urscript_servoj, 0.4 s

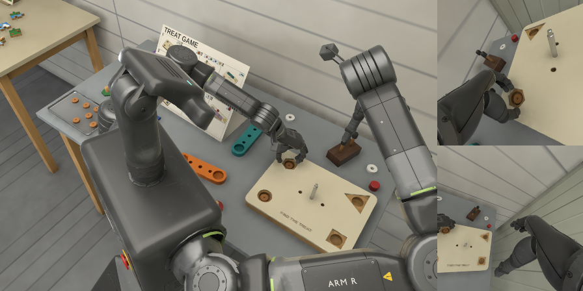R joints 115 34 -73 102 -99 101 -114, 457 -113 458, 0 0 -100, 100 0 0, 96, tips 15 -12 123, 21 106 124, 4 106 125, -13 107 122, -28 104 102. L joints 79 41 -101 99 49 -44 50, 513 119 57, -1 0 -100, -89 45 0, 46, tips 15 -17 124, 23 -77 125, 6 -78 125, -10 -40 66, -21 -39 59. Torso joints 326. Base. Camera -97 -394 1010, 35 55 -76, 85 -53 1
servoj([2.0062, 0.5979, -1.2804, 1.7884, -1.7246, 1.7625, -1.9905]) # right
rq_move(0) # right
set_thumb([0.015, -0.012, 0.123]) # right
set_index([0.021, 0.106, 0.124]) # right
set_middle([0.004, 0.106, 0.125]) # right
set_ring([-0.013, 0.107, 0.122]) # right
set_little([-0.028, 0.104, 0.102]) # right
servoj([1.3791, 0.7109, -1.7713, 1.7264, 0.8532, -0.7737, 0.8669]) # left
rq_move(134) # left
set_thumb([0.015, -0.017, 0.124]) # left
set_index([0.023, -0.077, 0.125]) # left
set_middle([0.006, -0.078, 0.125]) # left
set_ring([-0.010, -0.040, 0.066]) # left
set_little([-0.021, -0.039, 0.059]) # left
set_torso([0.326])
set_base([0.000, 0.000, 0.0000])

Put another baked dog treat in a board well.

servoj([2.0052, 0.5985, -1.2808, 1.7899, -1.7251, 1.7618, -1.9897]) # right
servoj([1.3731, 0.9526, -1.7502, 2.0109, 0.6969, -0.9431, 1.1280]) # left
rq_move(155) # left
set_thumb([0.015, -0.020, 0.124]) # left
set_index([0.023, -0.074, 0.125]) # left
set_middle([0.006, -0.074, 0.125]) # left
set_little([-0.021, -0.039, 0.060]) # left
set_base([0.000, 0.000, 0.0001])
